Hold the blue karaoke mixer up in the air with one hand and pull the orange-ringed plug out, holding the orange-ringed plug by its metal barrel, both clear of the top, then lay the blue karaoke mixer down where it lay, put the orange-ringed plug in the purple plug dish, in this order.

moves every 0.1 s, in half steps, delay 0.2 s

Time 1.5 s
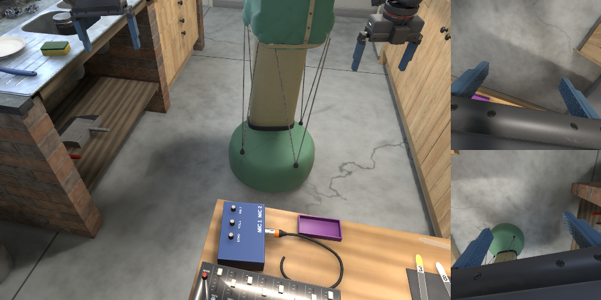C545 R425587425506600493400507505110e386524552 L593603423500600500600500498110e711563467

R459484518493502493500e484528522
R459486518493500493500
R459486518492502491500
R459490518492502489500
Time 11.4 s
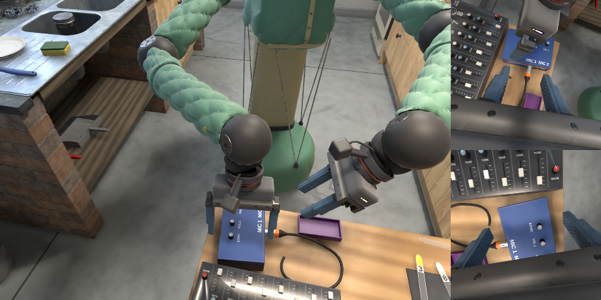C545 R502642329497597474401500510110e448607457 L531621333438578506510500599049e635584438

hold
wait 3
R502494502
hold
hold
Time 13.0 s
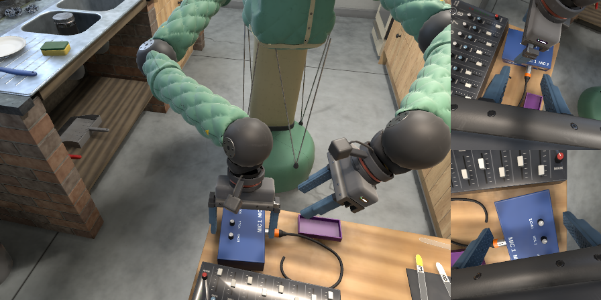C545 R503649332497597474401500510110e446611459 L531621333438578506510500599049e635584438

R502554487
R502544491e532516487 L503496504
R501528494
R500510498
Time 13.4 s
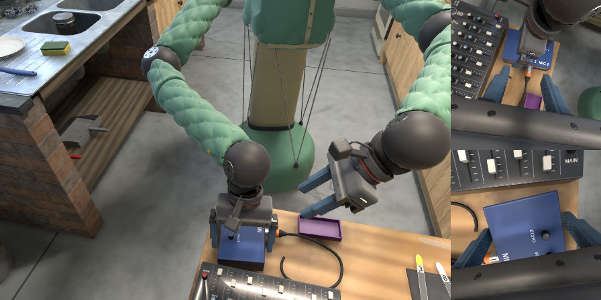C545 R503661330497597475401500510110e449616458 L531621333438578506510500599049e635584438

hold
R500498502
R500496502500500500460
R502496502500500500460
R502496502500500500460
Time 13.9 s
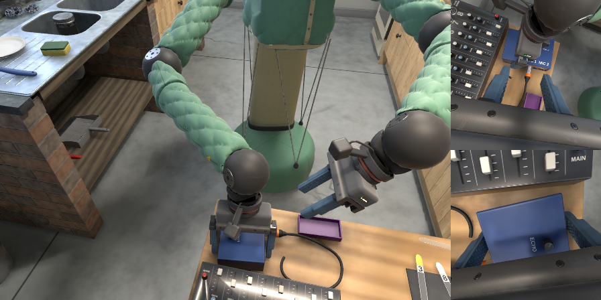C545 R503663329497597474401500510110e449616458 L531621333438578506510500599049e635584438

R502496502500500500460
R500496502500500500490
R500496502500500500490
R500496502500500500490
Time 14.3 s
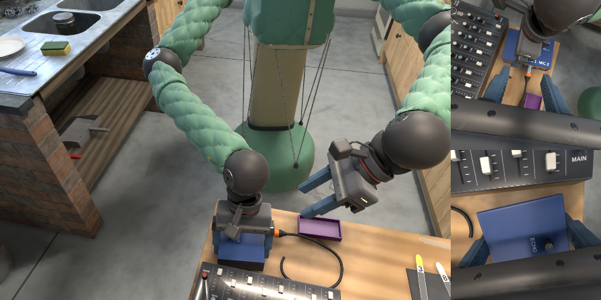C545 R503663329497597475401500510100e449616458 L531621333438578506510500599049e635584438

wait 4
R502484502 L499498506500500500497
R502466502 L498502511
R503436504 L495508517
R503414505 L495510524500500502486
R503400505 L493512526
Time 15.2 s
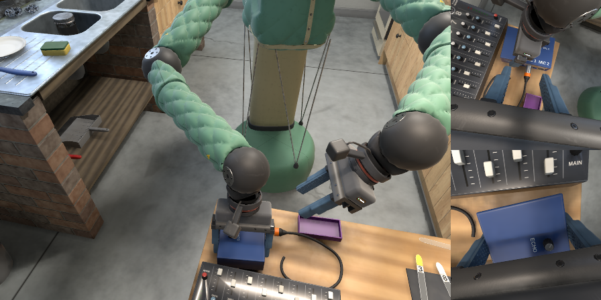C545 R502658329497597474401500510100e448614458 L530623334438578506510500599046e636585438

R503402504e522458479 L493512524500502500497
R502426502e523466481 L491510518
R502450500e525480483 L495506513e465508501
R502476502e526494487 L499504506
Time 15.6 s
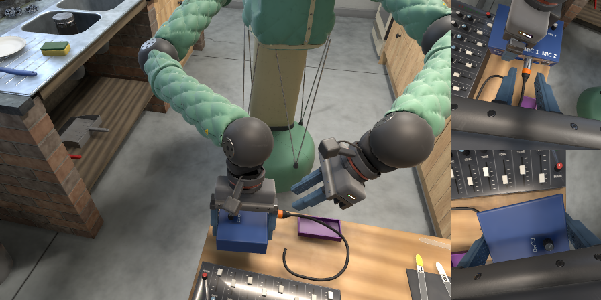C545 R503640329497597474401500510100e448606456 L528626339437578507511500599029e638587438

Re524498489
hold
L503494505
hold
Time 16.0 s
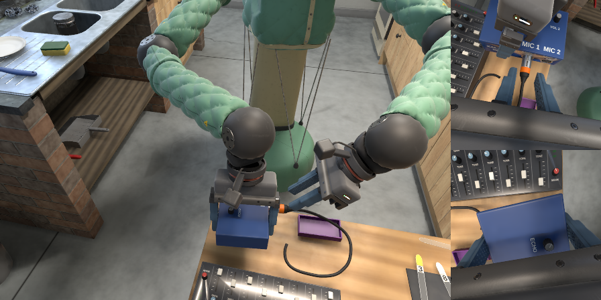C545 R503638329497597474401500510100e448605456 L527627339437578507511500599029e639587438

hold
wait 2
L496502503
L493508504
L487516505
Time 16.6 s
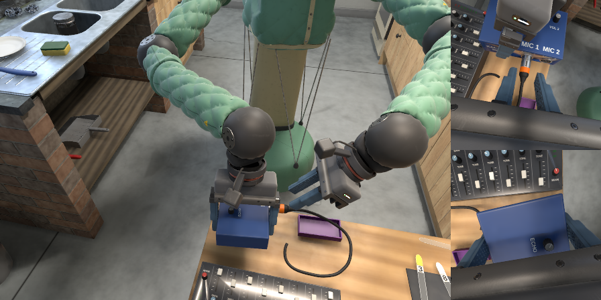C545 R503638329497597474401500510100e448605456 L528626339437578507511500599029e639587438

L483520506500498502500
L479526506
L478528504
L480524504
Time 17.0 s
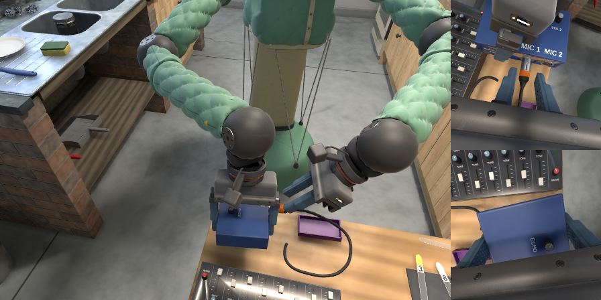C545 R503638329497597474401500510100e448605456 L524631340437577507510499599029e636590438

L483520506
L489510506
L495504505
hold
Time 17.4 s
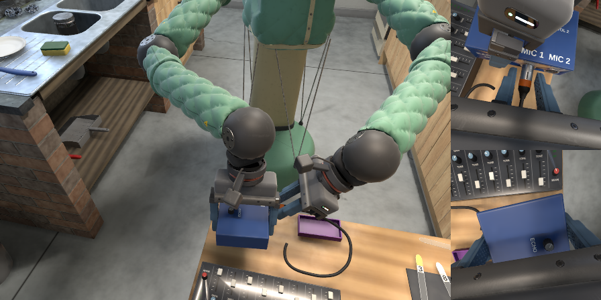C545 R503638329497597474401500510100e448605456 L520637340437577507510499599029e632593438

L501498504
L502496502498500500471
hold
L503494504500500500500
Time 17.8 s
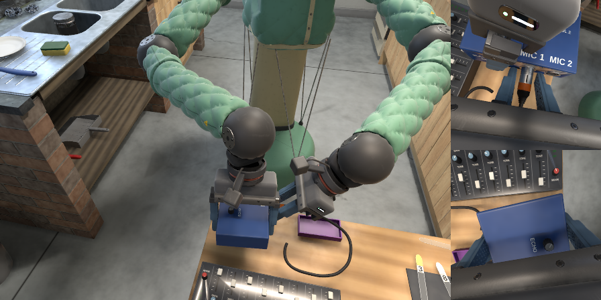C545 R503638329497597474401500510100e448605456 L519637340437577507510500599029e632593438

hold
hold
hold
hold
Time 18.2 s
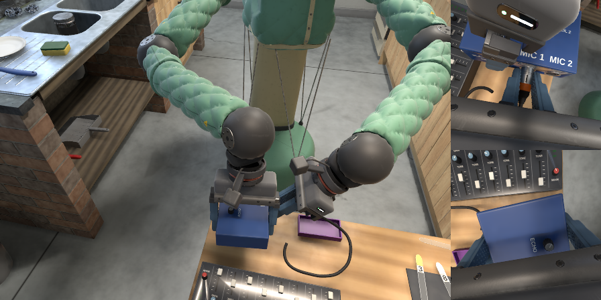C545 R503638329497597474401500510100e448605456 L519637340437577507510500599017e632593438

hold
L503492504
L505492505
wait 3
L507492503500500498500
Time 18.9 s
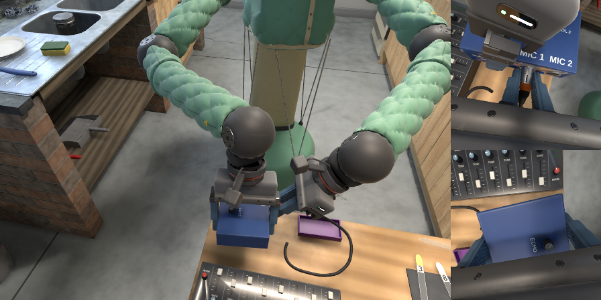C545 R503638329497597475401500510100e448605456 L519637340437577507510500599017e632593438

L511492504
R498496502500498502500 L515492503500500498500
R498496502501498504500 L521494502
L525494501
L527494501e481498498
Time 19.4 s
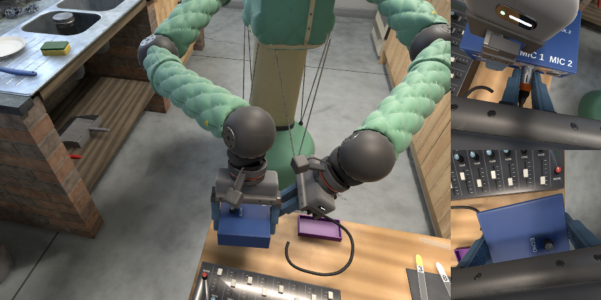C545 R504638329498597475400500510100e449605456 L520637340438578506510500599017e633593438

L529494500e481500498
L529492500
R500494502500502500500 L527494501
R503494504 L527498501500500502500
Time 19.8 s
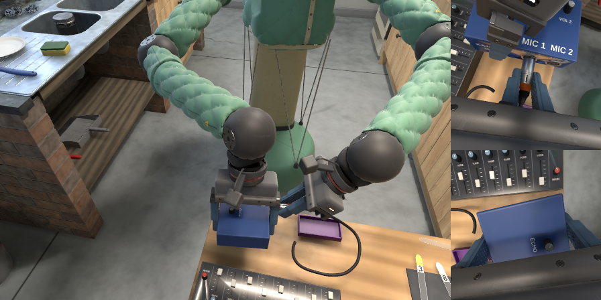C545 R502638329497597475400499509100e448605456 L525636340438578507510500599017e637592438

R503492504500502498500 L527496501
L521496502
L513494502
hold
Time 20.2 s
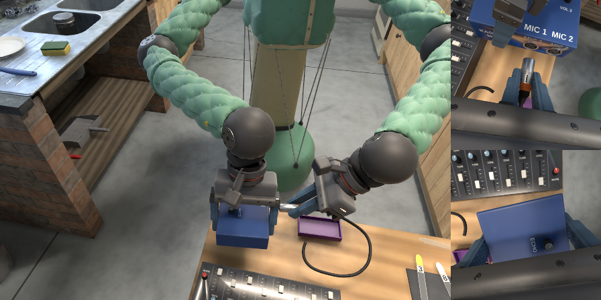C545 R503638329497597474401500511100e448605456 L529637340437578507510499599017e641593439

hold
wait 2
R503506504 L511500504
R503520504 L520504506
R503546504 L533510510498502498500
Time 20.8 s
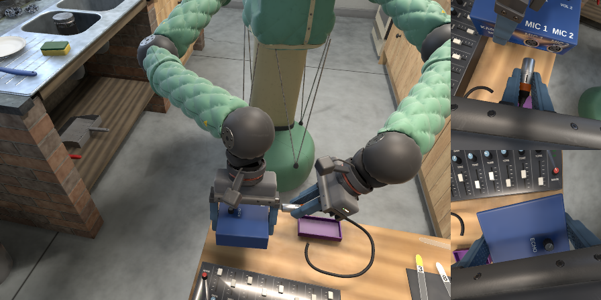C545 R503638329497597474401500511100e448606456 L530637339437578507510499599017e641593439

R503564504 L546516513499502494500
R500576502e524536497 L560524514498502492500e515512503
R500570502e526532497 L566528515498502492500e524512505
R501558504e525528495 L564526516498504492500e520514508
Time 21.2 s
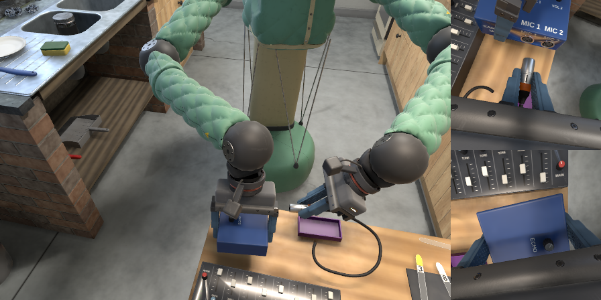C545 R503650329497597474401500511100e448612457 L537640341439579507511500599017e649594440

R503540505 L554520516e511516502
R501522504 L539514512499502496500
R501510504 L526508509499500496500
L513502505
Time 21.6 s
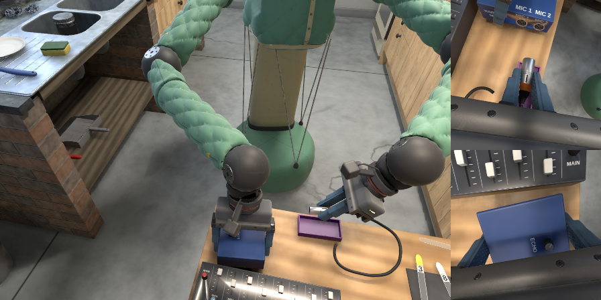C545 R503662329497597474401500511100e449616458 L549646344443582507513500599017e659595442

R500498502500500500510
hold
hold
R502498502
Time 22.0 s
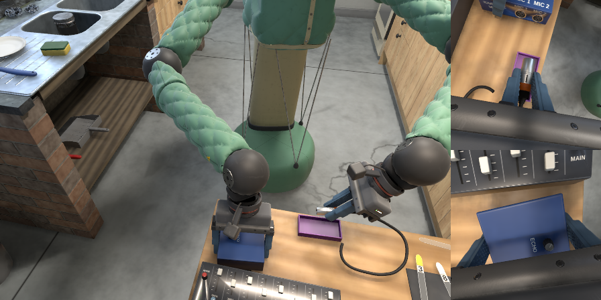C545 R503663329497597474401500511100e449616458 L551647344444583507513500599017e660595442

hold
hold
hold
R501484506 L499504504
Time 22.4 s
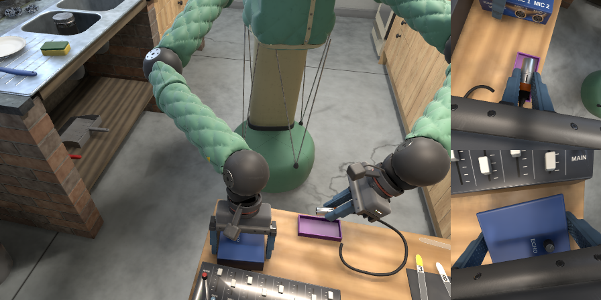C545 R503664329497597474401500511110e449617458 L551647344444583507513500599017e659595442

R502470510 L495514505
R503446514 L489528508
R504428520 L486538509
R505412524 L487544509500502500500
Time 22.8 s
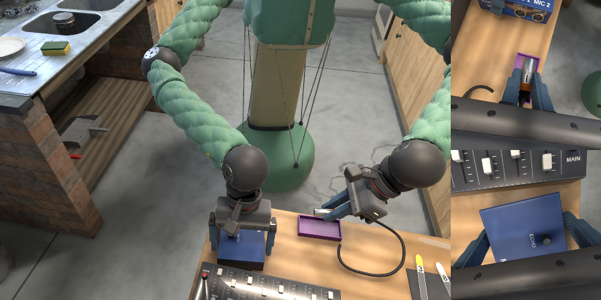C545 R503659331497597474401500511110e447615459 L550650345444583507513500599017e658597442

R506406527e500466490 L493542506
R505408525e502464489 L499534504
R504414522e506466489 L501528504
R506440517 L502518502
